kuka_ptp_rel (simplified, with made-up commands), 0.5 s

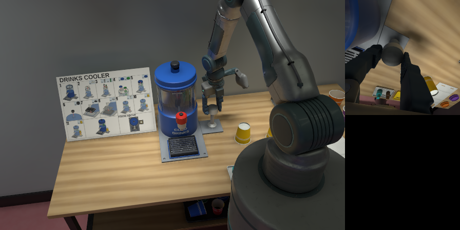R joints 2 50 106 -16 23 -165, 557 -45 113, 1 -11 -99, -5 -99 11, 48. Torso joints 254. Base. Camera -355 441 936, 74 -22 -64, -33 -94 -6

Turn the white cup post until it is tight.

PTP_REL {A1 -0.14, A2 0.40, A3 -0.87, A4 8.01, A5 4.89, A6 46.98}
GRIP(38.2)
